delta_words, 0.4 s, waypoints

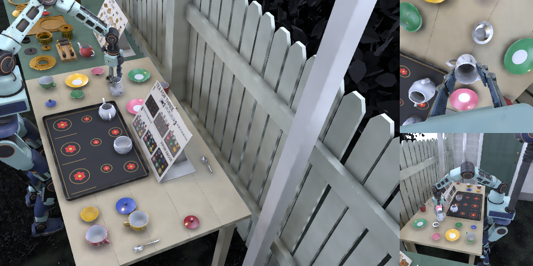R -355 1343 1729, 0 100 0, 38 0 92, 58. Base. Camera 1443, 6 70 71, 100 -9 0

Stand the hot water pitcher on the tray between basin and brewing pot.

R up 8 ccw 1 close 10 B500500500
